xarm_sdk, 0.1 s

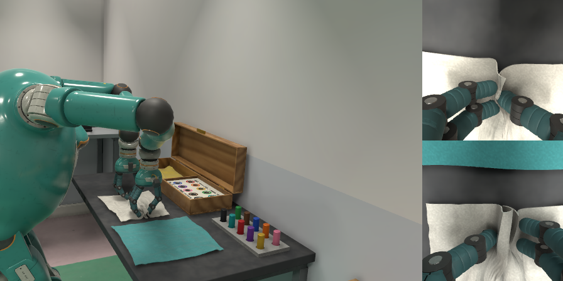R 341 -225 17, 0 1 -100, -100 -3 0, 20, tips 0 -4 145, 12 35 146, -12 32 146. L 318 -58 16, -3 -1 -100, 100 -1 -3, 0, tips 0 14 143, 12 -4 142, -12 1 145. Base. Camera -88 -1377 508, 49 85 -19, 87 -48 6
right.set_servo_cartesian([341.2, -224.7, 17.0, 180.0, 0.4, -88.4])
right.set_gripper_position(136)
right.move_thumb(0.0, -3.8, 145.4)
right.move_index(11.5, 34.7, 146.0)
right.move_middle(-11.5, 32.2, 146.4)
left.set_servo_cartesian([318.0, -57.8, 15.8, -178.4, 0.6, 89.7])
left.set_gripper_position(0)
left.move_thumb(0.0, 13.6, 142.8)
left.move_index(11.5, -3.5, 142.3)
left.move_middle(-11.5, 1.1, 144.6)
base.move(0.0, 0.0, 0.0)

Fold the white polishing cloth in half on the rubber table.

right.set_servo_cartesian([339.4, -225.1, 13.0, 179.5, 0.5, -88.5])
right.set_gripper_position(0)
right.move_thumb(0.0, 20.2, 130.4)
right.move_index(11.5, 13.7, 142.0)
right.move_middle(-11.5, 11.2, 141.4)
left.set_servo_cartesian([319.5, -57.4, 11.4, -178.4, 0.3, 89.8])
left.move_thumb(0.0, -4.0, 134.5)
left.move_index(11.5, 3.6, 138.7)
left.move_middle(-11.5, 17.4, 136.6)
base.move(-0.1, 0.1, 0.0)
